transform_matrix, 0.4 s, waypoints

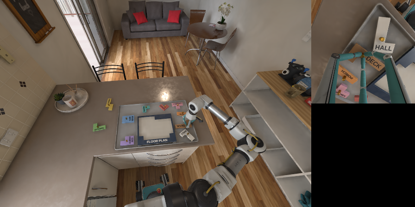R 490 -382 33, 0 0 -100, -5 100 0, 8, tips 0 -11 198, 8 4 199, -9 5 199. Base. Camera 86 -26 960, 59 -12 -80, -20 -98 -1
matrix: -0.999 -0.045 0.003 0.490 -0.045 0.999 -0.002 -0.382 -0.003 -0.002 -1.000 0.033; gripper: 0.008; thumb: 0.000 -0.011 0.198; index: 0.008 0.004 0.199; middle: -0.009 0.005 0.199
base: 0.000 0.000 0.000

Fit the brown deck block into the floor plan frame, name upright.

matrix: -0.999 -0.054 0.003 0.493 -0.054 0.999 -0.001 -0.373 -0.003 -0.001 -1.000 0.064; gripper: 0.000; thumb: 0.000 -0.002 0.195; index: -0.005 -0.003 0.194; middle: 0.005 -0.004 0.193
